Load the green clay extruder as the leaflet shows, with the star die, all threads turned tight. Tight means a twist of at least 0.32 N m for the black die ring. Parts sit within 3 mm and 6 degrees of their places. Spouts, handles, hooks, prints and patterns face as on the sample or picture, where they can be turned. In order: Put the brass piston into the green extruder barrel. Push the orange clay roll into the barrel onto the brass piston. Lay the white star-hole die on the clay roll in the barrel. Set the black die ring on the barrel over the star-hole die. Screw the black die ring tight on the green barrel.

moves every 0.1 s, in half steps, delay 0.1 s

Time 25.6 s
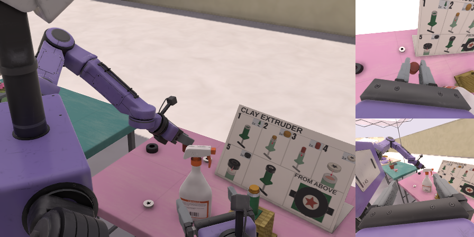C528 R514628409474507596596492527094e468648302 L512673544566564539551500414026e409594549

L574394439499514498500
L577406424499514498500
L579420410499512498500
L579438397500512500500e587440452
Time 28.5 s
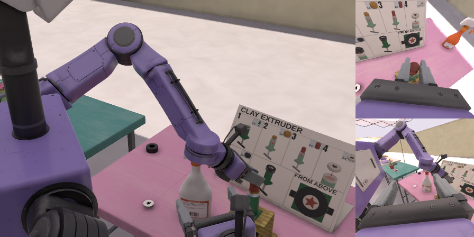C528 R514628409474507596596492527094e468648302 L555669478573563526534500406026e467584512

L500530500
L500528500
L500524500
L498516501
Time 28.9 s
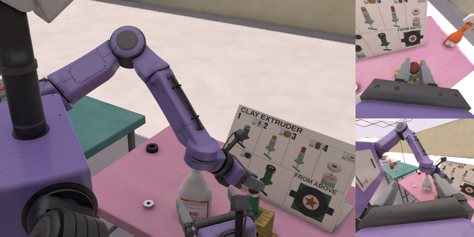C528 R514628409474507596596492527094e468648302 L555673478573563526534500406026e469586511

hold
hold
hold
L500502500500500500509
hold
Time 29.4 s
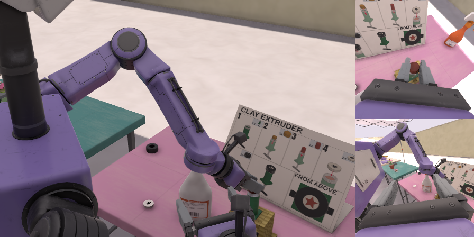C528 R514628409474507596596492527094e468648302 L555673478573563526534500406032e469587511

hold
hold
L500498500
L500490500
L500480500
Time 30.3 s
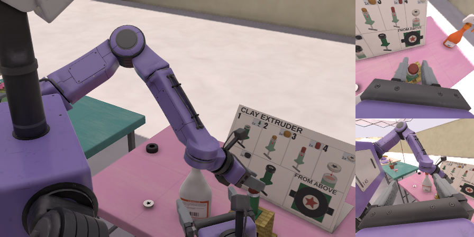C528 R514628409474507596596492527094e468648302 L555669478573563526534500406035e467584511

hold
L500500500500500500465
hold
hold
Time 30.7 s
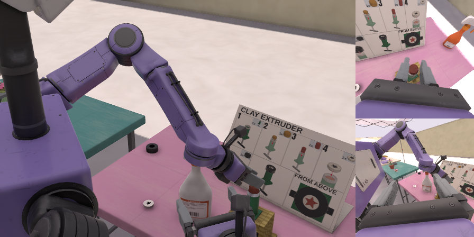C528 R514628409474507596596492527094e468648302 L555669478573563526534500406000e467584511

hold
hold
L500506500
L500512500
L500520500
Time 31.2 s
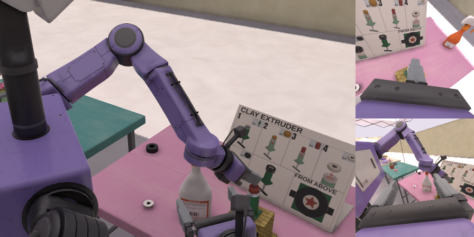C528 R514628409474507596596492527094e468648302 L555670478573563526534500406000e467584511

L500522500
L500524500
L500526500
L501526502
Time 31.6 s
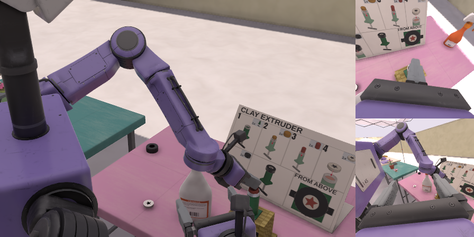C528 R514628409474507596596492527094e468648302 L555673478573563526534500406000e469586511

L500526503
L500518503
hold
hold
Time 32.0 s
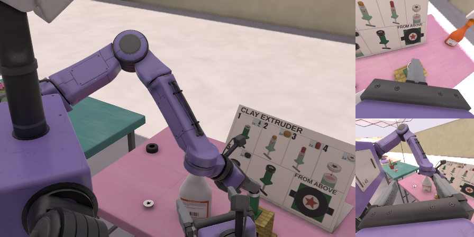C528 R514628409474507596596492527094e468648302 L555676478573563526534500406000e470588511

L498494501
L496482501498498501500
L470478498498490501500
L438480495498482501500
L404498491498474501500e490464480
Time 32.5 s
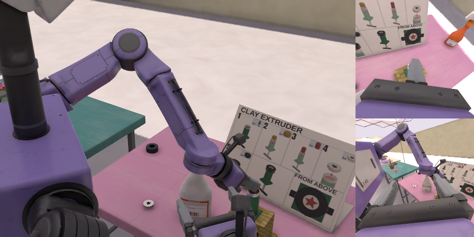C528 R514628409474507596596492527094e468648302 L551673477571564529538500407000e468585511

L385514489498470501540
L375528489500466503540
L370536490500466503540
L367540493500464503517
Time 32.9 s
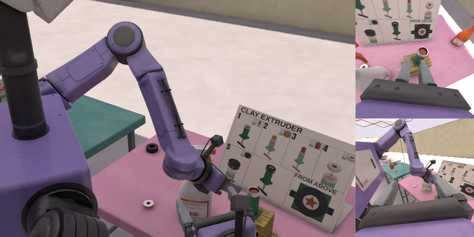C528 R514628409474507596596492527094e468648302 L531676476565565540553499415050e468581506

L365542497498464501500
L365544507498462501500e520512464
L368546520498462501500e521518471
L373550539500460503500e519524485
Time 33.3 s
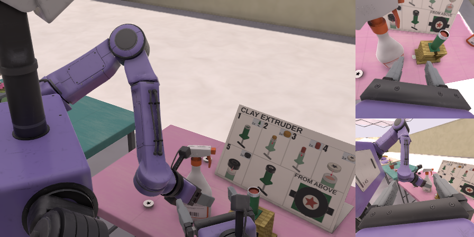C528 R514628409474507596596492527094e468648302 L509683476555565552569499428056e471583501

L378552555500460503500e517532502
L393552577498460504500e509534524
L405550593498460504500
L420548606498462501500
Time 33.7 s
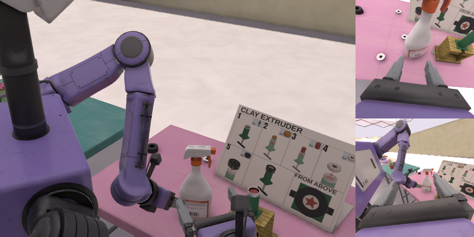C528 R514628409474507596596492527094e468648302 L493691485543566561582499443056e473588503

L433548612498466501500
L443548609498468501500
L450550601500470503500
L457556585500474503500
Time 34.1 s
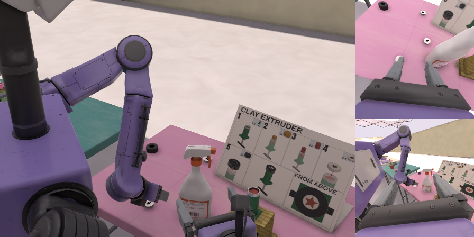C528 R514628409474507596596492527094e468648302 L481700505529567568592499462056e470593514

L466560567500480503500
L478556540498486501500e504542515
L489546519500492500500e510538503
L497528502e511524494
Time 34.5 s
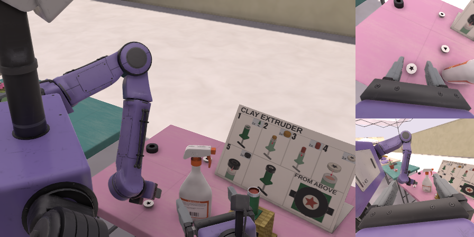C528 R514628409474507596596492527094e468648302 L477709514521568570596500471056e470600519

L500514500
hold
hold
hold
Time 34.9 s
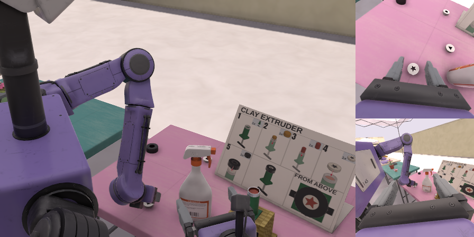C528 R514628409474507596596492527094e468648302 L477711514521568571596500471056e470602518

hold
L500508500
L500518500498498501500
L500526500
L501526502
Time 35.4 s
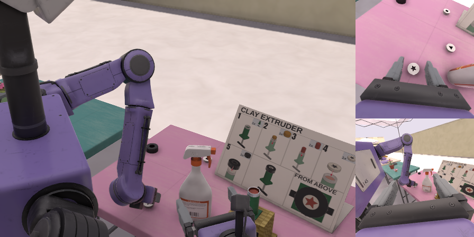C528 R514628409474507596596492527094e468648302 L477712514520568570596500472056e471604518

L500518500
L500510500499500498500
hold
hold
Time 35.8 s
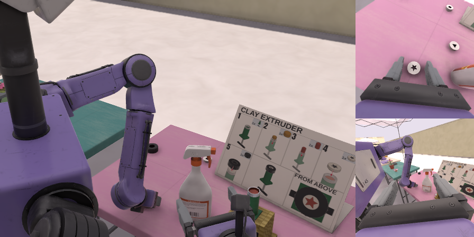C528 R514628409474507596596492527094e468648302 L477715514520568570596500472056e471606518

L500500500
hold
L500500500500500500460
L500500500500500500460
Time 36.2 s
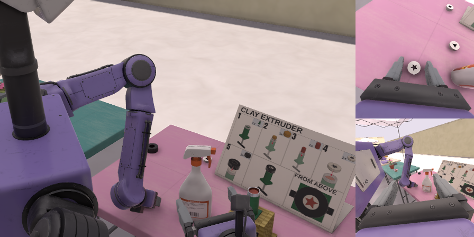C528 R514628409474507596596492527094e468648302 L477716514520568570596500472039e471606518

L500500500500500500460
L500500500500500500490
L500492500500500500490
L500480500500502500490
L506460488500506500500
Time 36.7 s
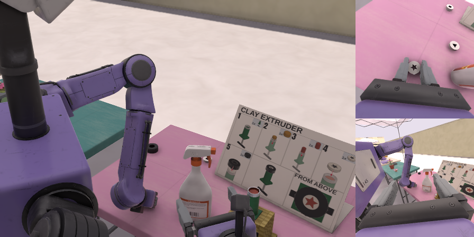C528 R514628409474507596596492527094e468648302 L477715514520568570596500472032e471605519

L516440465500512500500
L525428435500520500500
L533424410500526500500e510444449
L541428394502530499500e518448435
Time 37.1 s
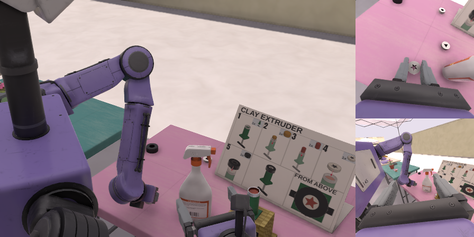C528 R514628409474507596596492527094e468648302 L479706508526569568594500465032e471596515

L548430386502532499500e515452432
L555432385500536500500e509454437
L567430391500538500500
L584430406500540500500
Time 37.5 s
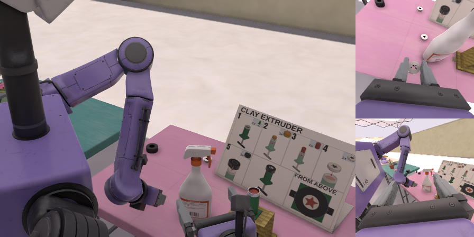C528 R514628409474507596596492527094e468648302 L487694489538568562586500448032e472588504

L601432421500540500500
L617436441500540500500
L629440460500540500500
L635446478499540498500
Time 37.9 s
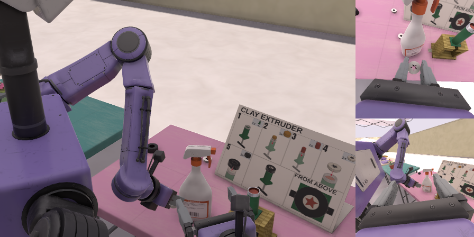C528 R514628409474507596596492527094e468648302 L504683476550569552572501430032e469582503

L637450494499538498500e475484533
L636454502499536498500
L634458509500534500500
L627462509500532500500
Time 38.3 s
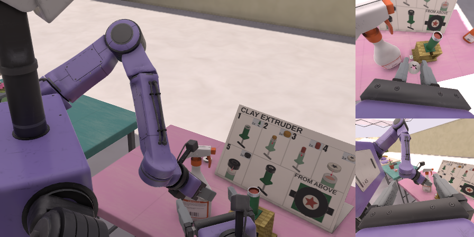C528 R514628409474507596596492526094e468648302 L529673474561569539553500415032e466580508

L620466510499530498500
L600476510499526498500
L573490509499518498500
L542500505499512498500
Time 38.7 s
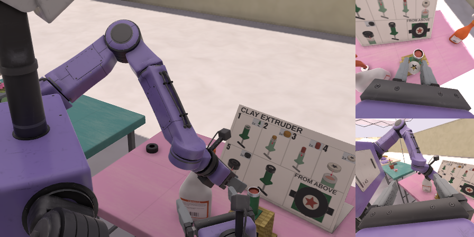C528 R514628409474507596596492526094e468648302 L546669475567569529540500408032e466583512

hold
hold
L500502503
hold
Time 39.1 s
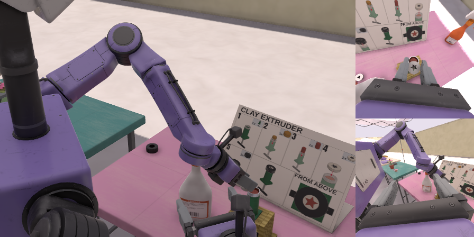C528 R514628409474507596596492527094e468648302 L549669475568568527537500407032e466584513

hold
L511502504
L520504510
L531508514503500500500
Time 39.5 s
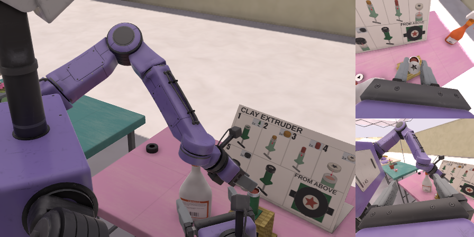C528 R514628409474507596596492527094e468648302 L550669476568568527537500407032e467585513

L532514515
L526518510
L513520507
L504520502
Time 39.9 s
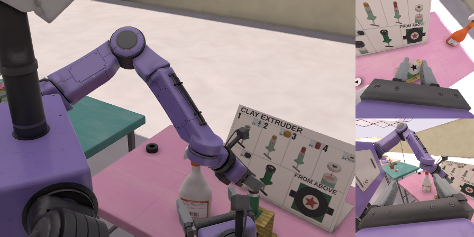C528 R514628409474507596596492527094e468648302 L555672478567568528537501407032e469588512

L501516502
L500512500
hold
hold
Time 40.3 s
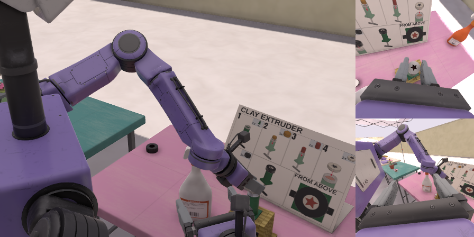C528 R513628409474507596596492527094e468648302 L555674478568568528537500407032e469589512

hold
L500506500498500501513
hold
hold
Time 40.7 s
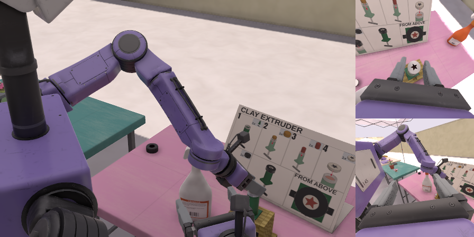C528 R514628409474507596596492527094e468648302 L555675478568568527537500407045e469589512

hold
L497492500500498500500
L498480501
L493458508498494501500
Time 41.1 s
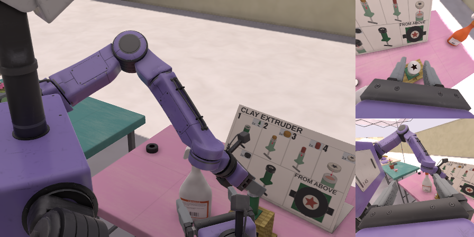C528 R514628409474507596596492527094e468648302 L555673478567568528538500408045e469589512

L487432523494488502500e469458512
L474412541488478504500
L462400555485472504500
L454396567482468506524
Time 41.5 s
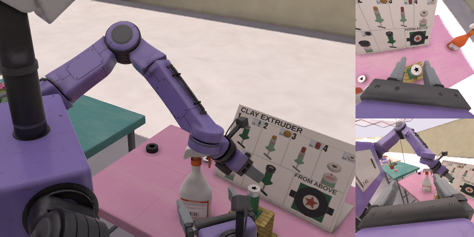C528 R514628409474507596596492527094e468648302 L550659484563571531549495413046e462581516

L450398575482464506500
L444408585481462508500
L438428592478460507500
L431454600478458507500
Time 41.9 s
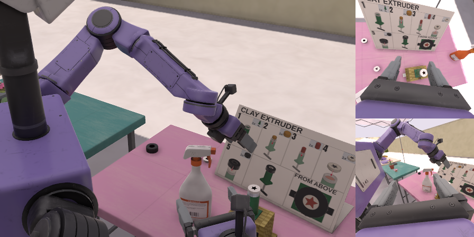C528 R514628409474507596596492527094e468648302 L543645496554577534564489424069e449575524

L426482607476456509500
L424508611478456507500
L424530613478456507500
L424548613479458509500
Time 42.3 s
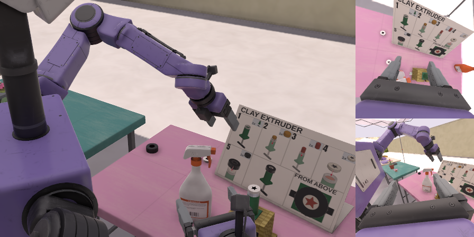C528 R514628409474507596596492527094e468648302 L531644514543583536581483444069e436577534

L424558611479460509500
L426566607479460509500
L426572604481462508500
L430574601481462508500
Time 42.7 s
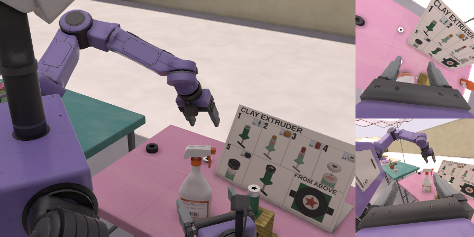C528 R514628409474507596596492527094e468648302 L517656534530590533593481468069e426584543

L430574601481462508500
L430574601481462508500
L428574600481462508500
L430574598481462508500
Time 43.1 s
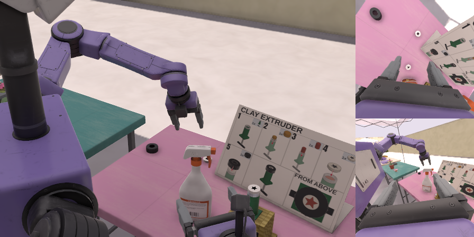C528 R514628409474507596596492527094e468648302 L505668551519594527598482491069e416593549

L430574598479462506500
L430574598479462506500
L431574600482462506500
L431572597482462506500
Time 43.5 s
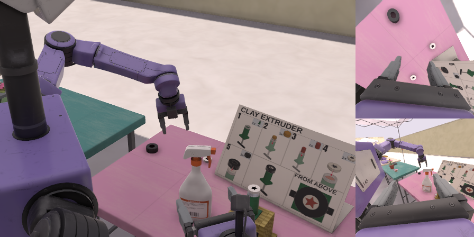C528 R514628409474507596596492527094e468648302 L494681567511598519598486515069e408601551

L433572596482464506500
L435568592482464506500
L438568589484466505500
L440568585484468505500
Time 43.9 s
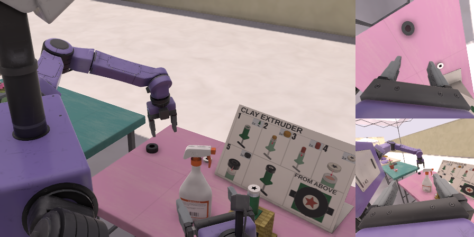C528 R514628409474507596596492527094e468648302 L483692583504599510593492535069e407607552

L445568582485470504500
L450568572487474506500
L459572561488476504500
L471568544492482503500
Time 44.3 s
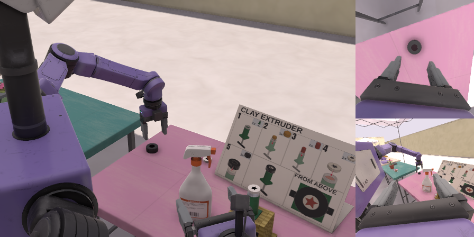C528 R514628409474507596596492526094e468648302 L475704594500600502587499550069e411611553

L484558525496488501500
L493540511
L497522502
L500508500500500500500
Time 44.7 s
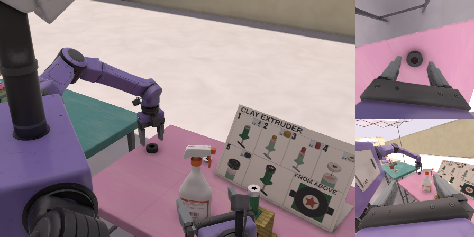C528 R514628409474507596596492527094e468648302 L474711597500600501585500553069e415614553

hold
hold
hold
L500508500
L500516497
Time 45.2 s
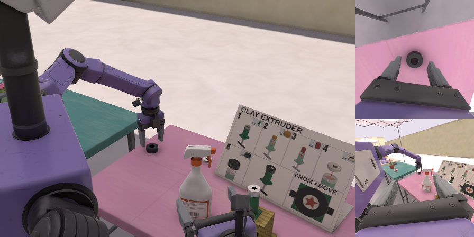C528 R514628409474507596596492527094e468648302 L474711597500600501585500553069e415614553

L500526497
L502532499
L500532500
L500528500
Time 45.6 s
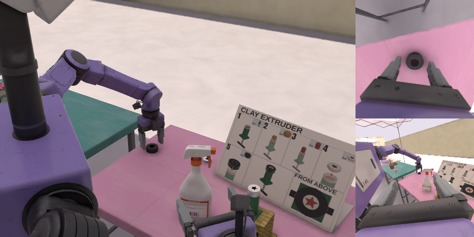C528 R514628409474507596596492527094e468648302 L474716596500600500585500553069e418616553

L500518500
hold
hold
hold
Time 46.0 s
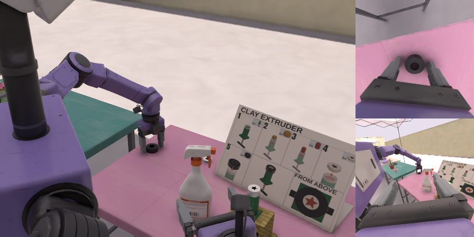C528 R514628409474507596596492527094e468648302 L474718596500600501585500553069e419617553

L500500500500500500460
L500500500500500500460
L500500500500500500460
L500500500500500500490
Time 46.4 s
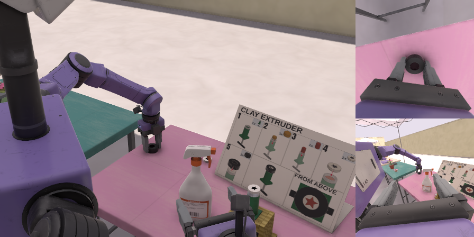C528 R514628409474507596596492527094e468648302 L474718596500600501585500553046e419617553

L500498500500500500490
L500488500500500500490
L502472496500498500500
L515454480500496500500
L533440458497492500500
L553434438498488501500
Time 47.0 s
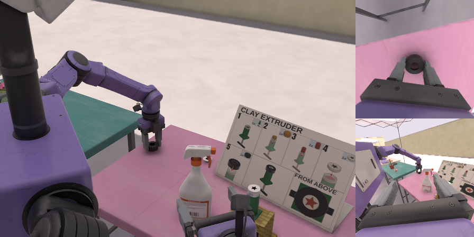C528 R514628409474507596596492527094e468648302 L475714595500600501584500554046e416614553

L566436422498486501500
L574438413500484500500
L575442408500484500500
L577442407500484500500
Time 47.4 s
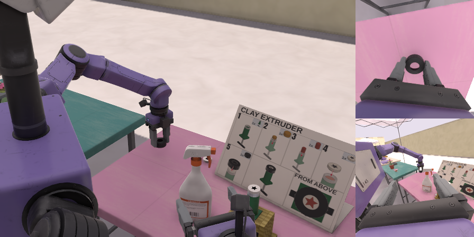C528 R514628409474507596596492527094e468648302 L487702580500600500579500562046e418608552

L580444404498484501500
L581442403500484500500
L583444402497484500500
L581444403499484498500
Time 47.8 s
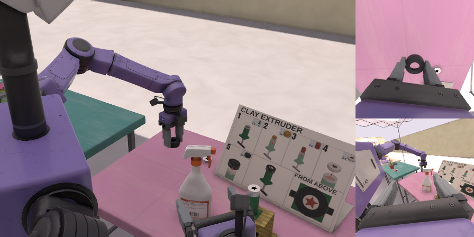C528 R514628409474507596596492527094e468648302 L499694566500600501574500568046e425603550

L582444400499484498500
L580444401500484500500
L583442402500484500500
L581444403498484501500
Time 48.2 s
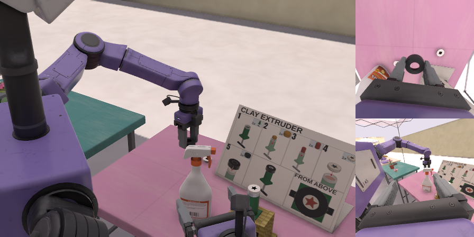C528 R514628409474507596596492527094e468648302 L514683548500600500566500575046e436598546

L581444403500484500500
L580446401499484498500
L582446400499482498500
L580448398499482498500
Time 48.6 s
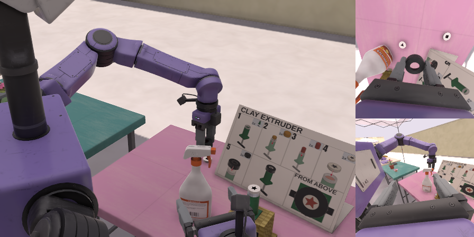C528 R514628409474507596596492527094e468648302 L527674532500600500558500581046e448594538

L578450395500482500500
L575454392500484500500
L573460389500484500500
L569468384500484500500e568496421
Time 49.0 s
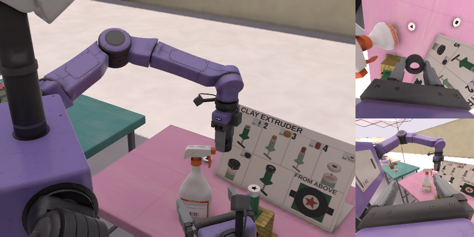C528 R514628409474507596596492527094e468648302 L540666514499600500550500587046e460592527

L563478379499482498500e564498419
L551494374499482498500
L539508372499482498500
L529522378500484500500
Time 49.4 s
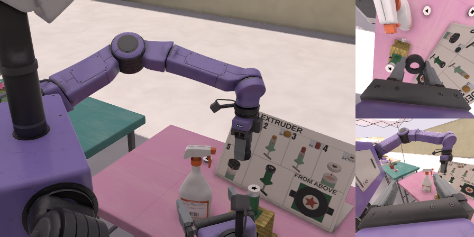C528 R514628409474507596596492527094e468648302 L549664494499600500541500591046e470593514

L521526391500486500500
L515528419
L508524448499494498500
L504516476
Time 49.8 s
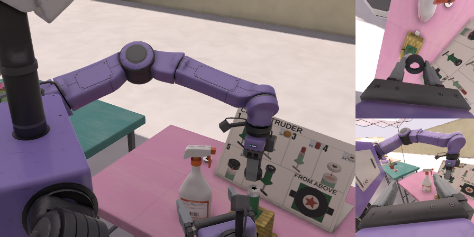C528 R514628408474507596596492527094e468648302 L553669478499600500535500594046e475596505

hold
hold
L500500500
hold
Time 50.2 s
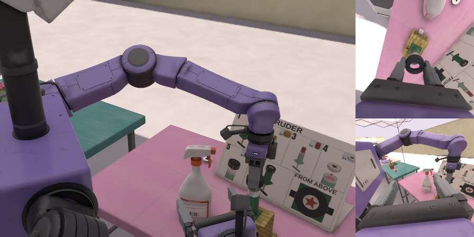C528 R514628409474507596596492527094e468648302 L553670477500600499534501594046e475597505

hold
L500506500
L500512500501500502500
L499520498
L499522498
L500524500502500499500
